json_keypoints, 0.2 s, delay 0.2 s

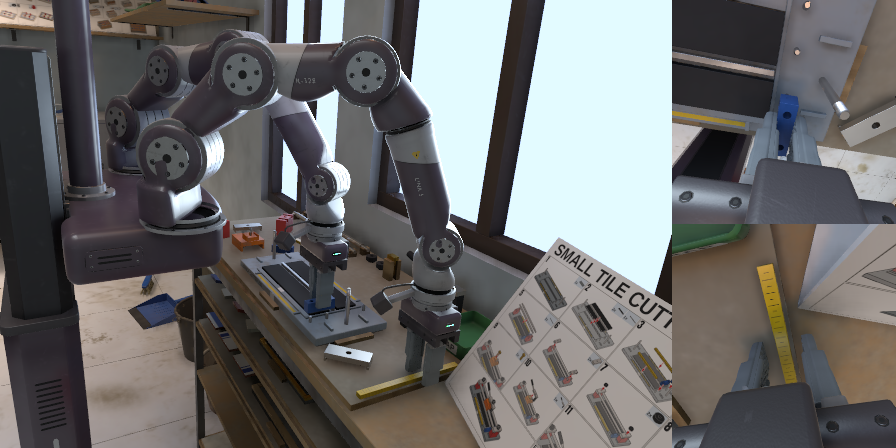R 386 -418 28, 0 0 -100, -2 -100 0, 34. L 304 -210 78, 0 0 -100, -1 -100 0, 15. Base. Camera -117 -946 497, 49 82 -30, 86 -50 6
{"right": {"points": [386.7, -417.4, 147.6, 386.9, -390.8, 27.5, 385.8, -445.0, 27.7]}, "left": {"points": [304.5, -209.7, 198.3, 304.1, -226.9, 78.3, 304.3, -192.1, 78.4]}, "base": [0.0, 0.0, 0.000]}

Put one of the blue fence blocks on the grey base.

{"right": {"points": [386.9, -417.6, 147.5, 387.0, -391.0, 27.3, 386.0, -445.3, 27.6]}, "left": {"points": [303.4, -209.9, 176.6, 304.1, -219.8, 56.6, 304.2, -199.7, 56.7]}, "base": [0.0, -0.1, 0.000]}
